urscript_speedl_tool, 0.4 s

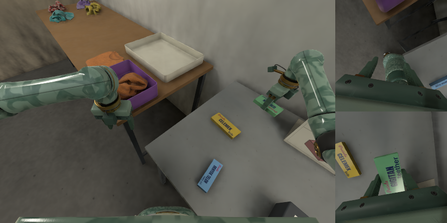R 462 467 407, 0 100 0, 85 1 53, 54. L -173 430 268, 0 100 1, 100 0 -3, 70. Base. Head 0 52. Camera 1357, 0 79 62, 100 0 0

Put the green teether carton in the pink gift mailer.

speedl(in_tool([-0.013, -0.072, -0.157, -0.03, 0.00, 0.33]), a=5) # right
rq_move(152) # right
speedl(in_tool([0.000, 0.000, 0.000, 0.00, 0.00, 0.00]), a=5) # left
rq_move(92) # left
set_base([0.000, 0.000, 0.000])
set_head([0.00, 0.00])
